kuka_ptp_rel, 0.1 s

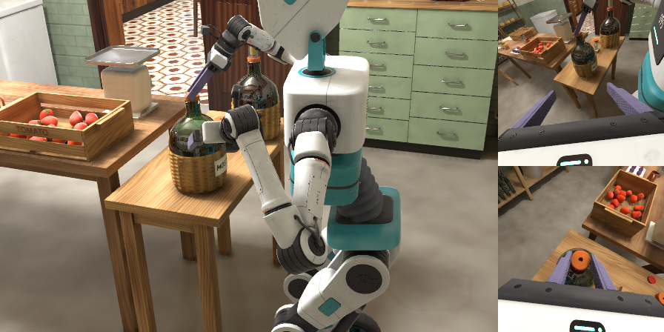R joints 89 54 -57 125 -104 94 51, 491 -189 1045, 61 16 -78, 25 -97 0, 46. L joints -9 62 57 143 -58 84 -16, 297 215 1060, 43 -71 -55, -88 -45 -11, 128. Torso joints 276. Base. Camera -104 1563 1693, 21 -87 -45, -98 -21 -5

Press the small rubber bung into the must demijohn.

R: GRIP(69.8)
